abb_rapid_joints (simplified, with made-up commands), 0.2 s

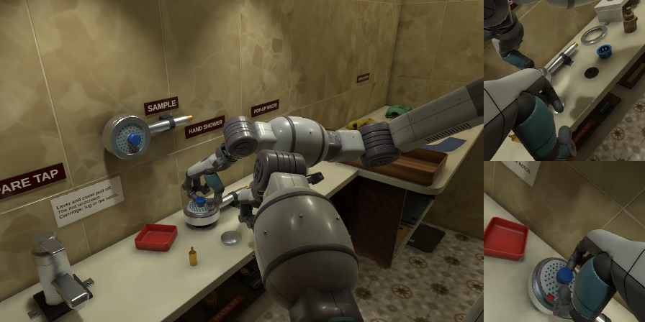R joints 74 6 -59 80 17 -81 52, 814 157 862, 1 0 -100, 100 8 1, 15, tips 24 35 133, 25 87 137, 9 54 92. L joints 40 47 -29 125 39 -74 21, 597 197 864, -1 1 -100, -91 42 1, 16, tips 24 -33 134, 25 -84 135, 9 -55 93. Torso joints 480. Camera 227 749 1348, 55 -73 -39, -80 -59 -2
T_ROB_R: MoveAbsJ [74.4,5.8,-59.0,80.5,16.5,-80.9,52.3], v10, fine, tool0;
T_ROB_R: g_MoveTo 15.1;
T_ROB_R: Set_thumb [24.5,34.9,133.1];
T_ROB_R: Set_index [25.4,86.8,136.8];
T_ROB_R: Set_middle [8.7,53.9,92.4];
T_ROB_L: MoveAbsJ [39.8,47.4,-28.6,125.3,39.4,-74.1,21.4], v10, fine, tool0;
T_ROB_L: g_MoveTo 15.9;
T_ROB_L: Set_thumb [24.4,-32.8,133.6];
T_ROB_L: Set_index [25.5,-83.7,135.1];
T_ROB_L: Set_middle [8.7,-54.6,92.7];
Set_torso [480.2];

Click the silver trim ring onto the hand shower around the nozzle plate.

T_ROB_R: MoveAbsJ [75.0,5.2,-58.5,77.9,17.0,-79.6,51.3], v80, fine, tool0;
T_ROB_R: g_MoveTo 11.8;
T_ROB_R: Set_thumb [24.6,35.1,133.1];
T_ROB_R: Set_index [26.0,81.3,134.9];
T_ROB_R: Set_middle [8.7,53.9,92.5];
T_ROB_L: MoveAbsJ [39.7,47.5,-28.5,125.2,39.6,-73.9,21.2], v30, fine, tool0;
T_ROB_L: g_MoveTo 16.3;
T_ROB_L: Set_index [25.8,-83.7,134.9];
T_ROB_L: Set_middle [8.7,-54.6,92.9];
